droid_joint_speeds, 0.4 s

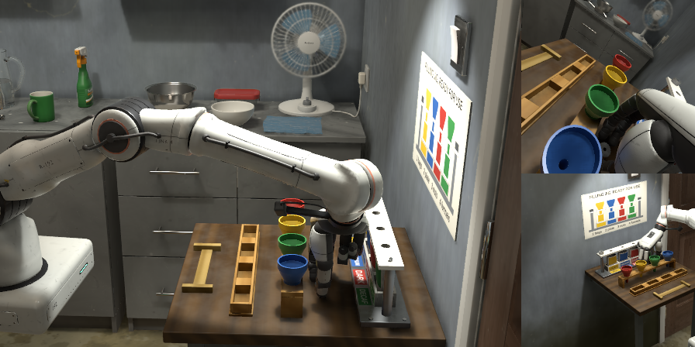R joints 12 55 48 -1 112 -146, 723 -12 21, -5 1 -100, -9 100 1, 32, tips 21 39 176, 34 93 178, 8 93 178, -14 58 94, -30 55 85. Torso joints 375. Base. Camera 754 -1206 694, -12 93 -35, 99 13 1

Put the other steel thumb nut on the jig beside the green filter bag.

[0.00, 0.00, 0.00, 0.00, 0.00, 0.00, 0.86, 0.000, 0.006, 0.001, 0.000, -0.010, 0.000, 0.002, -0.007, 0.000, 0.000, 0.000, 0.000, 0.000, 0.000, 0.000, 0.000, 0.000, 0.000, 0.000]
